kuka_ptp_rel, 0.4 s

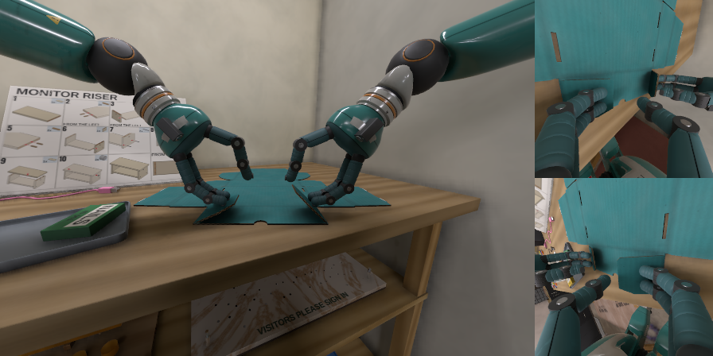R joints 111 78 -89 115 122 -40 136, 477 -82 56, 3 66 -75, -3 -75 -66, 40, tips 0 -27 146, 12 29 148, -12 31 148. L joints 115 71 -93 110 -54 39 -48, 484 39 58, -2 -67 -74, -4 -74 67, 42, tips 0 27 146, 12 -31 148, -12 -32 148. Torso joints 380. Base. Head -3 13. Camera 188 -4 135, 97 -5 -23, -5 -100 0

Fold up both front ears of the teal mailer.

R: PTP_REL {A1 -0.81, A2 3.87, A3 1.77, A4 0.29, A5 2.88, A6 -2.88, A7 -3.57}
R: GRIP(36.6)
R: SET_index({index_x 0.0, index_y -2.4, index_z -1.0})
R: SET_middle({middle_x 0.0, middle_y -4.4, middle_z -1.8})
L: PTP_REL {A1 -0.68, A2 3.56, A3 1.81, A4 0.19, A5 2.14, A6 3.11, A7 -2.86}
L: GRIP(35.9)
L: SET_index({index_x 0.0, index_y 2.8, index_z 0.0})
L: SET_middle({middle_x 0.0, middle_y 7.2, middle_z -1.0})
